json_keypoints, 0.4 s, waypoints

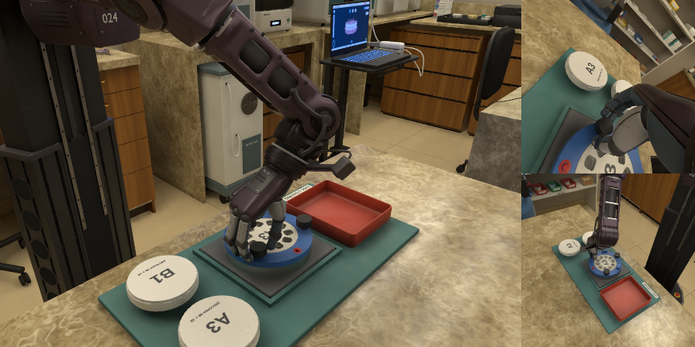R 511 -235 65, 0 0 -100, -57 -82 -1, 28, tips 13 19 104, 20 60 105, 5 59 105, -9 34 56, -18 33 50. Base. Camera 699 -678 427, -34 82 -45, 92 39 0
{"arm": {"points": [510.1, -235.5, 184.9, 524.5, -215.4, 65.0, 496.9, -254.8, 64.8], "thumb": [12.9, 18.8, 104.2], "index": [20.2, 59.6, 105.1], "middle": [5.1, 59.5, 105.4], "ring": [-8.6, 33.7, 55.6], "little": [-17.6, 33.0, 50.2]}, "base": [0.0, 0.0, 0.000]}

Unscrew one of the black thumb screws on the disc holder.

{"arm": {"points": [510.1, -236.0, 185.0, 522.1, -218.7, 65.1, 498.9, -252.1, 64.8], "thumb": [12.8, 21.0, 104.2], "index": [20.2, 57.5, 105.1], "middle": [5.0, 54.9, 105.4], "ring": [-8.6, 33.8, 54.9], "little": [-17.3, 33.0, 50.3]}, "base": [-0.1, 0.3, 0.000]}
